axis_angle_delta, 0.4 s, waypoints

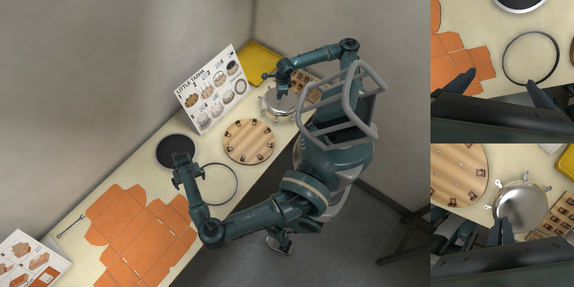R 352 -294 183, 0 0 -100, 54 -84 0, 5. L 481 308 165, -1 1 -100, -58 -82 0, 110. Base. Camera 68 611 1381, 30 -38 -88, -84 -53 -6

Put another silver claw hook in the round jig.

right position: -1.5 7.8 -0.1; rotation: 0.00 0.00 1.00 35.9; gripper: 0.0
left position: 0.0 0.0 0.0
base: 0.0 0.0 0.0
